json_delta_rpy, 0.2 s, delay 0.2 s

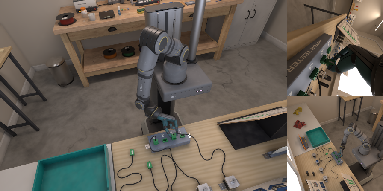R 376 -115 72, 85 2 -52, 2 100 7, 9, tips 13 23 105, 13 52 106, 6 38 52. Base. Camera 742 -302 783, -67 11 -73, 23 97 -7

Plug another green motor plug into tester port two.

{"arm": {"position": {"x": -0.7, "y": -0.7, "z": -3.1}, "rotation": {"roll": 1.5, "pitch": -0.8, "yaw": -0.5}, "grip": 0.00, "thumb": {"thumb_x": 0.5, "thumb_y": 2.0, "thumb_z": -1.2}, "index": {"index_x": 0.0, "index_y": -1.5, "index_z": -1.0}}}
